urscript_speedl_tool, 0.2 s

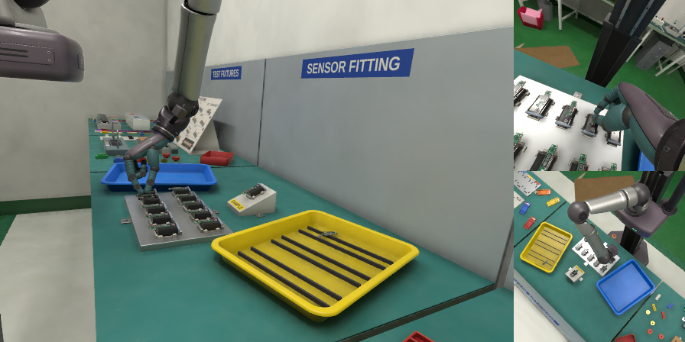R -254 240 743, 15 97 -20, -92 6 -38, 0, tips 15 40 124, 17 55 125, 6 44 66, -10 42 58, -21 41 53. Base. Camera 1096, 2 23 97, 100 -7 0

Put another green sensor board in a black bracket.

speedl(in_tool([-0.008, -0.002, 0.022, 0.00, 0.00, 0.00]), a=5)
rq_move(255)
set_thumb([0.000, 0.000, 0.000])
set_index([0.000, 0.000, 0.000])
set_middle([0.000, 0.000, 0.000])
set_ring([0.000, 0.000, 0.000])
set_little([0.000, 0.000, 0.000])
set_base([0.000, 0.000, 0.00])
